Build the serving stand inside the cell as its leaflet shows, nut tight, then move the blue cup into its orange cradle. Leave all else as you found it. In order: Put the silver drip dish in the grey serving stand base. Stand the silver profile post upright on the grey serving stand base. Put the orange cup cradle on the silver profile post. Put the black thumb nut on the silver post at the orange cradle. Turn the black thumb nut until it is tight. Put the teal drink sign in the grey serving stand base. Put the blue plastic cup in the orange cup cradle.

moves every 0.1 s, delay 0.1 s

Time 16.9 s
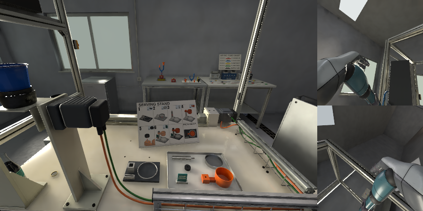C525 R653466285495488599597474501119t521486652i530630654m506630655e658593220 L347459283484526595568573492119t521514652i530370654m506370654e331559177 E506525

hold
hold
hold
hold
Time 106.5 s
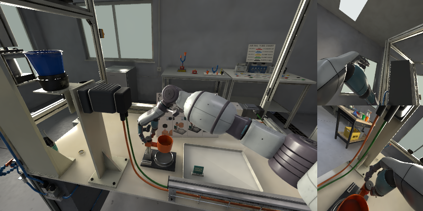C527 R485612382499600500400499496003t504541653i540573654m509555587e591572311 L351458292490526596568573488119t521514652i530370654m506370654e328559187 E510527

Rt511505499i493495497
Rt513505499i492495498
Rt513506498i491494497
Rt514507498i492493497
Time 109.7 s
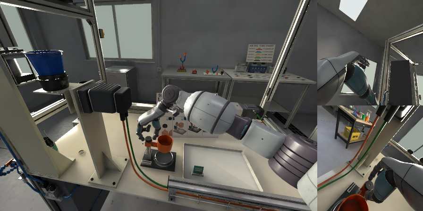C527 R485612382499600500400499496020t512530654i532584654m509555587e591572311 L351458292490526596568573488119t521514652i530370654m506370654e328559187 E510527

Rt488511500i512490500
Rt497510499i503490499
Rt506511499i496490498
Rt509511499i493489497
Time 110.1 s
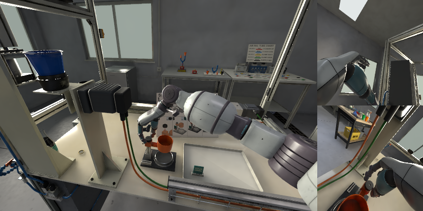C527 R485612382499600500400499496001t502542653i542572654m509555587e591572311 L351458292490526596568573488119t521514652i530370654m506370654e328559187 E510527

Rt509505500i494493498
Rt509504500i494494498
Rt511504500i494495498
Rt511504499i493495497
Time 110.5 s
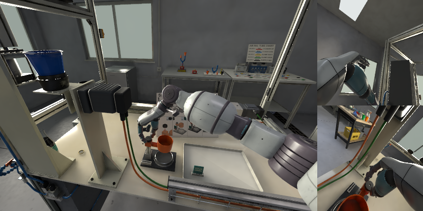C527 R485612382499600500400499496005t505540653i538574655m509555587e591572311 L351458292490526596568573488119t521514652i530370654m506370654e328559187 E510527

Rt512505499i492495497
Rt514506498i492494497
Rt514507498i492493497
Rt513509497i494492497
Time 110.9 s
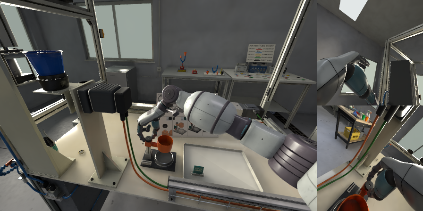C527 R485612382499600500400499496013t514534654i529580655m509555587e591572311 L351458292490526596568573488119t521514652i530370654m506370654e328559187 E510527

Rt510510497i495491497
Rt504499500i497502500
Rt502496500i499504500
Rt500496500i500505500
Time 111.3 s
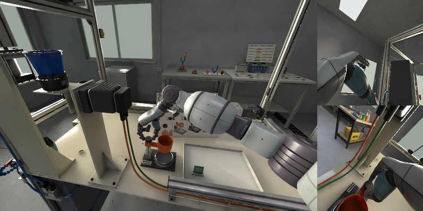C527 R485612382499600500400499496018t521531654i523583654m509555587e591572311 L351458292490526596568573488119t521514652i530370654m506370654e328559187 E510527

Rt495498500i506502500
Rt487503500i513498500
Rt481508500i517492500
Rt484510500i515490500
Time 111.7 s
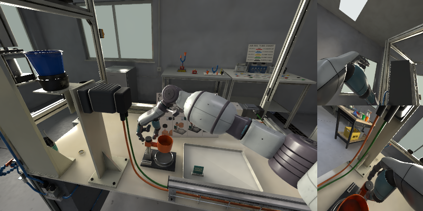C527 R485612382499600500400499496017t508531654i537582654m509555587e591572311 L351458292490526596568573488119t521514652i530370654m506370654e328559187 E510527

Rt493510500i506491500
Rt503511500i498490499
Rt509512499i493489497
Rt510507500i494492498
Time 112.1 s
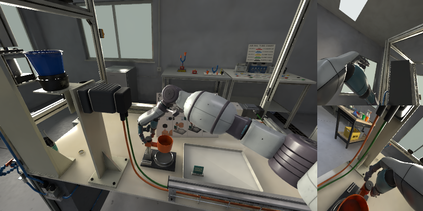C527 R485612382499600500400499496001t502542654i541572654m509555587e591572311 L351458292490526596568573488119t521514652i530370654m506370654e328559187 E510527

hold
R500500500t510504500i494494498
Rt511504499i493495497
Rt512504499i492495497
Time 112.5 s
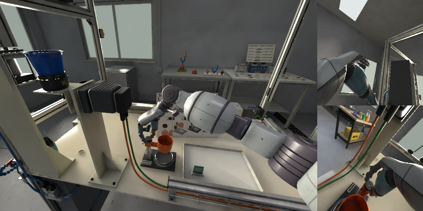C527 R485612382499600500400499496006t506539654i538575655m509555587e591572311 L351458292490526596568573488119t521514652i530370654m506370654e328559187 E510527

Rt513506498i492495497
Rt514507498i492494497
Rt513509497i493492497
Rt511510497i494491497
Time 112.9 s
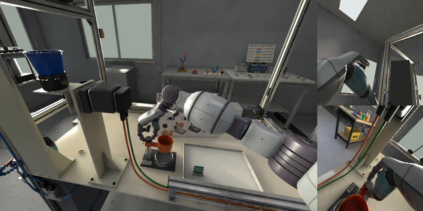C527 R485612382499600500400499496014t516533654i527580655m509555587e591573311 L351458292490526596568573488119t521514652i530370654m506370654e328559187 E510527

Rt505500500i495501500
Rt503498500i498503500
Rt501496499i500505500
Rt498497500i504503500
